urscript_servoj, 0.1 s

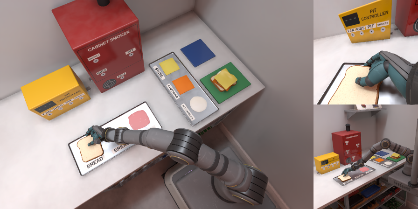R joints -31 57 6 80 -25 -14 91, 548 428 20, -1 83 -56, 97 -12 -19, 26, tips 13 13 105, 13 65 106, 5 37 62. Torso joints 526. Base. Camera 229 239 871, 32 -20 -93, -53 -85 -1
servoj([-0.5483, 1.0004, 0.1097, 1.4020, -0.4378, -0.2408, 1.5968])
rq_move(174)
set_thumb([0.013, 0.013, 0.105])
set_index([0.013, 0.065, 0.106])
set_middle([0.005, 0.037, 0.062])
set_torso([0.526])
set_base([0.000, 0.000, 0.0000])

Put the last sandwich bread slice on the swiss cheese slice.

servoj([-0.5472, 1.0012, 0.1112, 1.4008, -0.4392, -0.2397, 1.5977])
rq_move(199)
set_thumb([0.013, 0.018, 0.105])
set_index([0.013, 0.058, 0.106])
set_base([0.000, 0.000, -0.0002])
